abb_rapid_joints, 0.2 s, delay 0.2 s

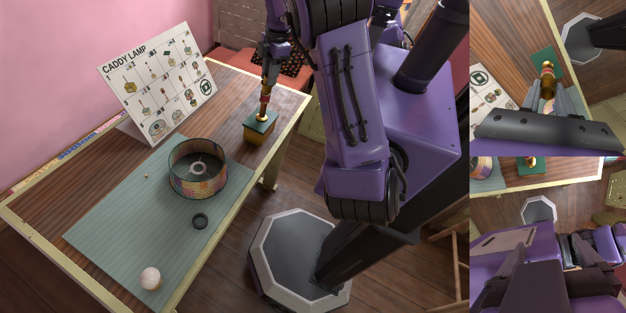R joints 140 51 115 132 109 135 -130, 147 -144 1166, 0 0 -100, 0 -100 0, 94. L joints 149 -11 58 89 0 -79 136, 373 -116 1008, 0 0 -100, -75 66 0, 30. Torso joints 675. Base. Camera 175 546 1436, 26 -58 -77, -89 -46 5
T_ROB_R: MoveAbsJ [139.5,51.0,114.9,131.8,108.7,135.3,-130.4], vmax, fine, tool0;
T_ROB_R: g_MoveTo 94.0;
T_ROB_L: MoveAbsJ [149.0,-10.9,57.6,88.5,0.2,-79.3,136.3], vmax, fine, tool0;
T_ROB_L: g_MoveTo 29.7;
Set_torso [674.9];
Set_base [0.0,0.0,0.0];

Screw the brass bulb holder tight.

T_ROB_R: MoveAbsJ [139.5,51.1,114.9,131.7,108.5,135.6,-130.6], vmax, fine, tool0;
T_ROB_L: MoveAbsJ [137.4,-5.1,67.5,88.5,-13.8,-86.5,96.1], vmax, fine, tool0;
T_ROB_L: g_MoveTo 17.7;
Set_base [0.0,-0.1,0.0];
